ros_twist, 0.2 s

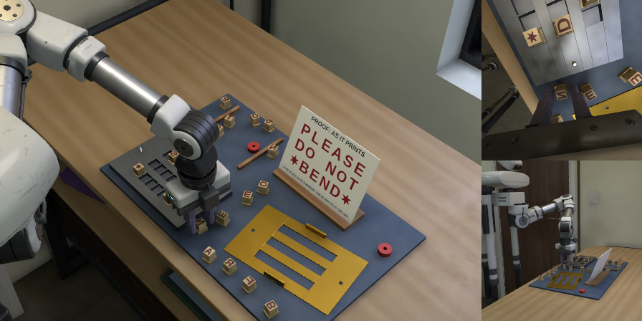R 565 -94 35, -1 0 -100, 95 -30 -1, 30. Base. Camera -46 -636 1036, 56 41 -72, 59 -81 0

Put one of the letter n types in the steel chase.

twist: {linear: {x: 0.002, y: -0.001, z: -0.003}, angular: {x: 0.00, y: 0.00, z: 0.00}}
gripper: {position: 0.030}
cmd_vel: {linear: {x: 0.000, y: 0.000}, angular: {z: 0.00}}
